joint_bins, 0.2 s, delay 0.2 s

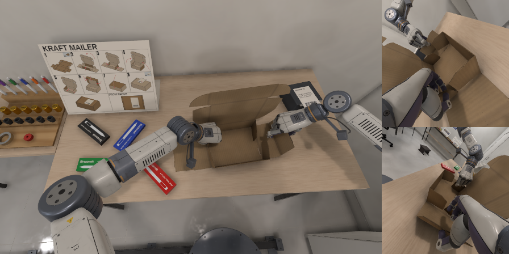R joints 51 42 -58 78 103 -73 -75, 543 -182 60, -1 11 -99, -10 99 11, 34, tips 15 13 109, 15 80 111, 6 44 74, -10 41 66, -22 39 59. L joints 60 40 -82 93 81 -42 -45, 550 88 33, 25 2 -97, -7 100 0, 0, tips 18 -36 106, 20 -49 107, 6 -45 63, -10 -43 56, -22 -42 51. Torso joints 723. Base. Camera 252 166 728, 47 -1 -88, -5 -100 -2

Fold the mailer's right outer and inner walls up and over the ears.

128 127 128 129 127 129 129 88 128 128 128 128 128 128 128 128 128 128 128 128 128 128 128 128 128 128 128 128 128 128 0 128 128 128 128 128 128 128 128 128 128 128 128 128 128 128 128 128 128 128
